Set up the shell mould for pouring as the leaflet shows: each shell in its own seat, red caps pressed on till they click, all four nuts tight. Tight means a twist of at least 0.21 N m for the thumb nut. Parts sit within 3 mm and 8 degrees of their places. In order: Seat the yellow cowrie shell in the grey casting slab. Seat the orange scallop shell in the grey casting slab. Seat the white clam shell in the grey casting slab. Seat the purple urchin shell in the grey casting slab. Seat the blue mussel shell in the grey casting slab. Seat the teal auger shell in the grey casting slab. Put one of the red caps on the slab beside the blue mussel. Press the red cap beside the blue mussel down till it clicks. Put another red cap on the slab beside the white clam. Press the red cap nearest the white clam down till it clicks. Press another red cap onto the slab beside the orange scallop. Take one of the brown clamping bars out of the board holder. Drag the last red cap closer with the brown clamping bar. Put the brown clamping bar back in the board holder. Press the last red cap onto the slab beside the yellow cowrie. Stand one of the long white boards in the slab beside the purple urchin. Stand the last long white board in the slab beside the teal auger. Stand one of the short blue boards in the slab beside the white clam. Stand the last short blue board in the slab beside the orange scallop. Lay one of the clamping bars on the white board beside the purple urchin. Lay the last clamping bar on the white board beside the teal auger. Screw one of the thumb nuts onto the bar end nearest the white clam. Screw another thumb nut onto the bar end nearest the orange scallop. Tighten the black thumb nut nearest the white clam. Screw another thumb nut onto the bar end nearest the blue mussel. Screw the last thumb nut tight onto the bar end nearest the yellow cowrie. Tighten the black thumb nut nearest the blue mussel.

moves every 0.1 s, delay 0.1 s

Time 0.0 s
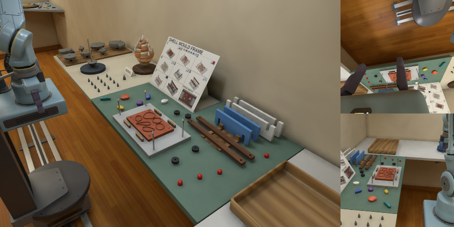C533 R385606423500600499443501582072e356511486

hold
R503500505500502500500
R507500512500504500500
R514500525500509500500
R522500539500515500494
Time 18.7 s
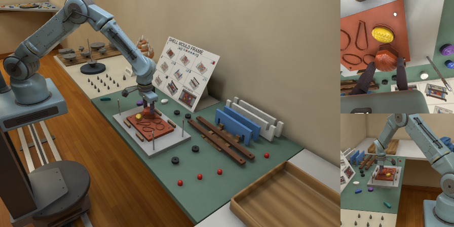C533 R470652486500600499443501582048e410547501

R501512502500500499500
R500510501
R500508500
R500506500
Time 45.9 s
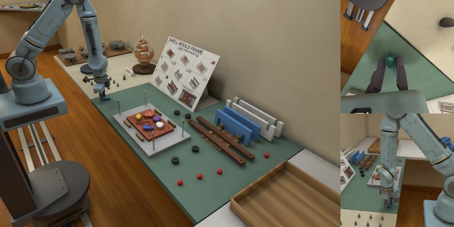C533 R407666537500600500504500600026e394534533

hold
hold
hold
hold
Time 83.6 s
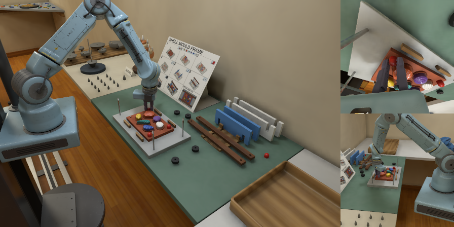C533 R475657492501600499599499484017e425543508

R500500500501500500510
R500500500501500501504
R500496500
R500492500
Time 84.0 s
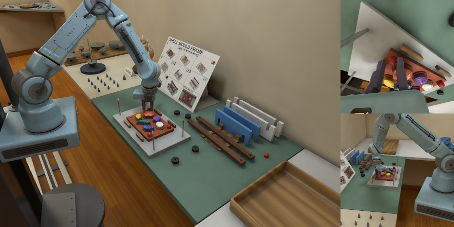C533 R475657492500600500599500484025e425543508

R499489500
R497490501
R493494501
R491498501500500500479
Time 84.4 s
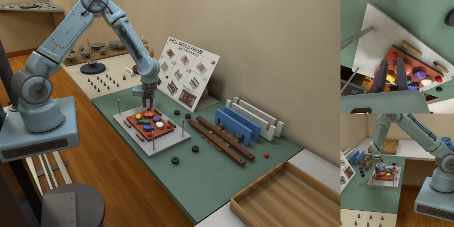C533 R474653493500600500599500484021e423541507

R494501501
R498504501
R500506501
R500506500
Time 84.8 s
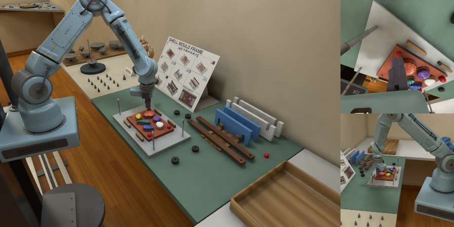C533 R472654493500600500599500484000e422540508

R500506500
R500508500
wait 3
R500507500
hold
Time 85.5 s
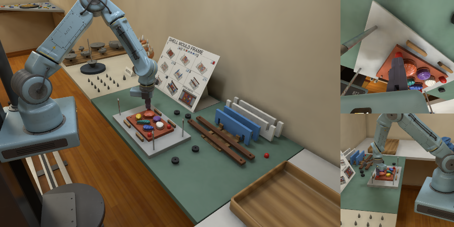C533 R472654493501600500599499484000e422540508

R500509500
R500511500
R500512500
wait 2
R500510500
R500508500
R500511500
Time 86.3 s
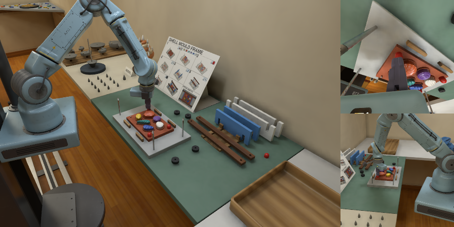C533 R472654493501600500599499484000e422540507

R500514500
hold
R500515500
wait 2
R500507500500500501510
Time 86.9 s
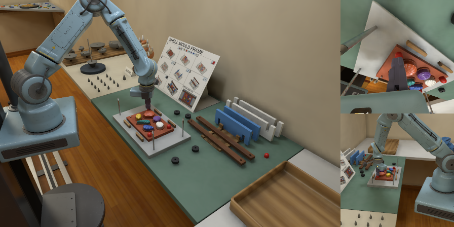C533 R472654493501600500599499484000e422540507

R501501500499499501503
R506497498498497500500
R515494495496494500503
R529495490493489499500
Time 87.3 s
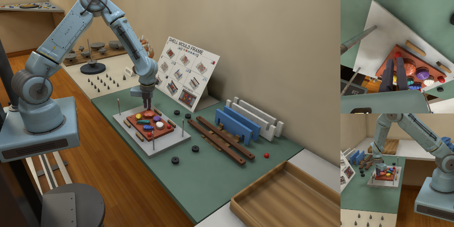C533 R473654493501600499599499486008e422540508

R543499487489484497509
R553501484486480496500
R556500483486479497508
R558500482485478497500
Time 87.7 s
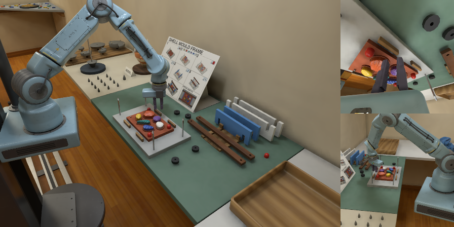C533 R490653487506599484599496509018e428548511

R559500481485478496507
R556500483486479496500
R551499484487481496500
R538503489491485497500
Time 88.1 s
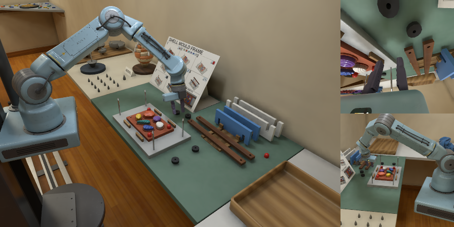C533 R515652480518593467591498541031e438562511

R524506493494491498500
R511505497497496498500
hold
R500500500
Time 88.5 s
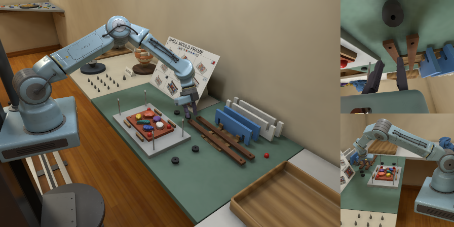C533 R526654477526588461584500555031e443569509

R500500500500500500500
R500501499
R502504496
R506508492
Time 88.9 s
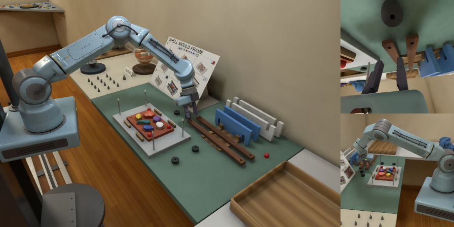C533 R527654476526588461583500555031e443569509

R509513487
R511515485500499500500
R509516486
R507515490
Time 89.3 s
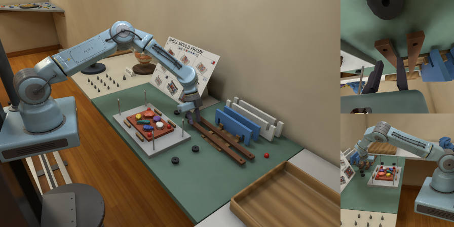C533 R531660471526588461583500556031e447573506

R504512494
R503509496
R502504498
hold
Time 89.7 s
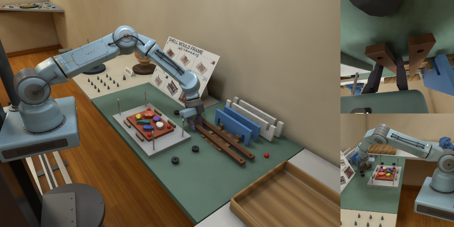C533 R532664468526588461583500556031e450577503

hold
R499500500500500500469
hold
R500500500
hold
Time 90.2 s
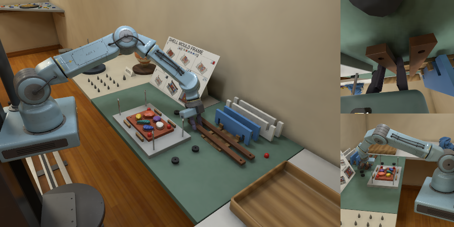C533 R532664468526588461583500556024e450578503

hold
hold
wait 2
R500496500
R500492500
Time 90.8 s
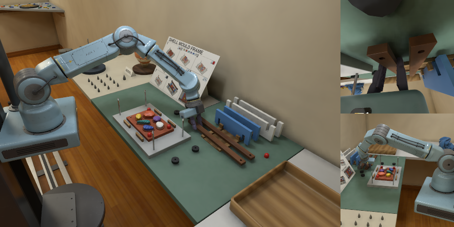C533 R532664468526588461583500556023e450578503

R500485500
R500481500
R500483500
R500489500
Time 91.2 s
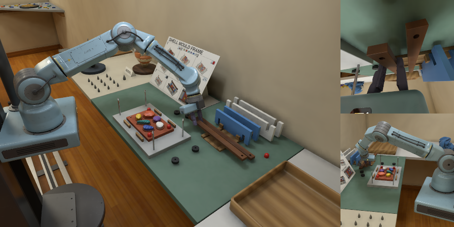C533 R532658468526588461583500556023e449574503

R501494500
hold
hold
hold
R500492497500498501500
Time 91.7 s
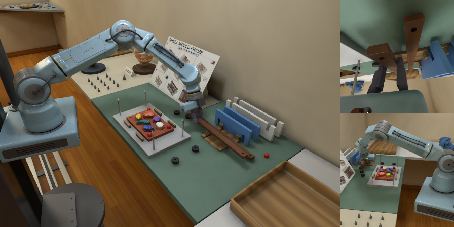C533 R532656468526588461583500556023e448572503

R501483492500495502500
R502476484500490504500
R504475477499484506500
R505478468499479508500
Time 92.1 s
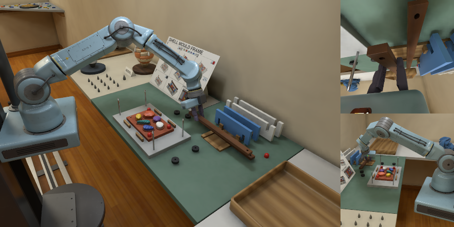C533 R533650465526589463578503562023e448567498

R506483464500477509500
R507486462500476509500
R506486462500475509500
R505485462500475509500
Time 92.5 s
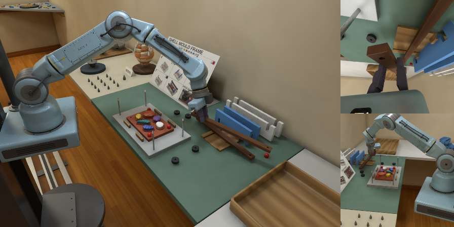C533 R535642449525592471552513585023e451558480

R506485461500475509500
R506486461499475509500
R506486461499475509500
R505485461500475509500
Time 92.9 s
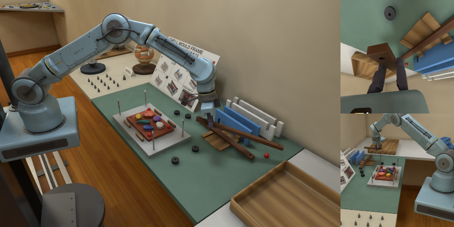C533 R538636432520596479514518597023e453556460

R505486461500475509500
R505490464500477508500
R505494469499481506500
R503499478499487504500
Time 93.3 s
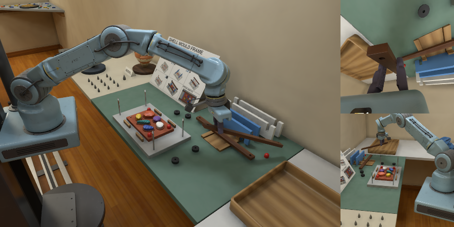C533 R540630416513598485475518595023e456562444

R502502488500492503500
R501503495500496501500
hold
hold
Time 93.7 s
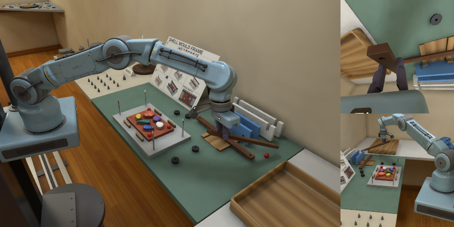C533 R541630409510599486461517591023e458568438

hold
R501503499500499500500
R501507498500498501500
R500512497500498501500
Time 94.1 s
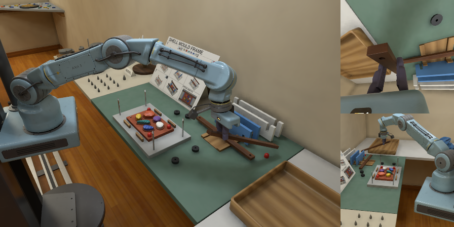C533 R541631409510598486461517590023e458568438

R500513496500498501500
R500510496500498501500
R500507496
R498502495500499500500
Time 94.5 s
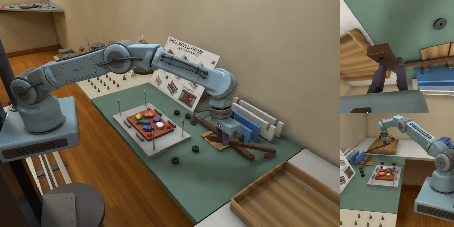C533 R541636408508599486457516589023e459572437

R497499492501498500500
R496498490501498500500
R495499489501498500500
R495499490501498501500
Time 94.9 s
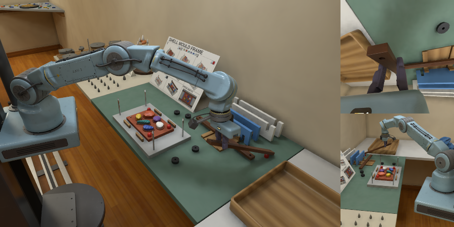C533 R540636404508599487455515588023e458571434

R496499490501498501500
R496500489501498501500
R495499490500498501500
R496499492
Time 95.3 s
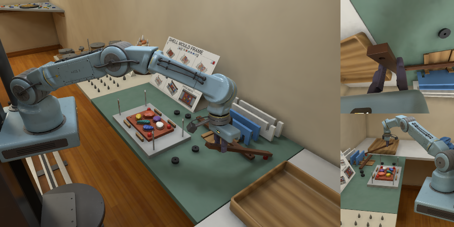C533 R538636400507599489452513587023e457571431

R497500495500499501500
R498500497
hold
R500500500
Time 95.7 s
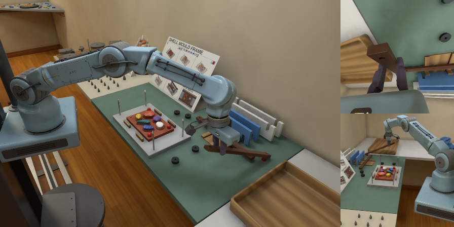C533 R536636397507599489450513586023e457571430

hold
hold
R499500499
R497501497
R495500493
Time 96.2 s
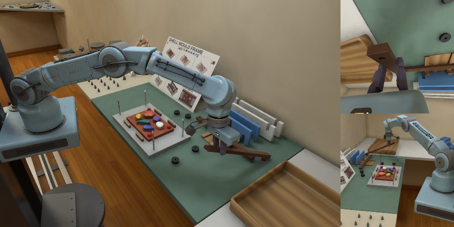C533 R536636397507599489450513586023e457571429

R494499489501500501500
R493499485501499501500
R491499482502498501500
R488499481501498501500
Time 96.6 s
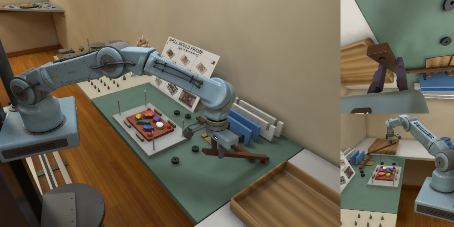C533 R534636393506599490450511586023e456570427

R488499483501499501500
R484498491501503501500
R480499500501507501500
R478498504501508501500
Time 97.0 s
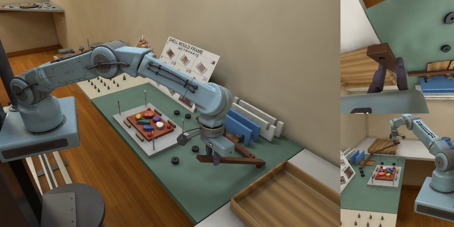C533 R528636386504600493450509586023e453567422

R479499504502507501500
R479499503503507502500
R479499503503507502500
R479499504502507501500
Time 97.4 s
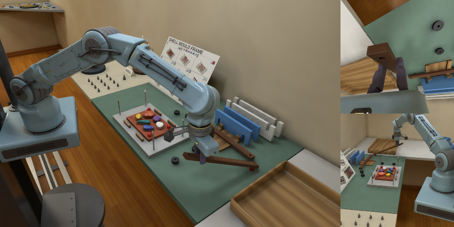C533 R519635387502600495460505591023e448557424

R479499505502507501500
R479499505503506501500
R479499503502505501500
R480499500
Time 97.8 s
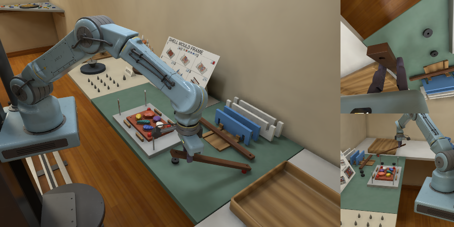C533 R510635389500600499470501595023e443549425

R481500498
R481500496
R480500495
R481499496
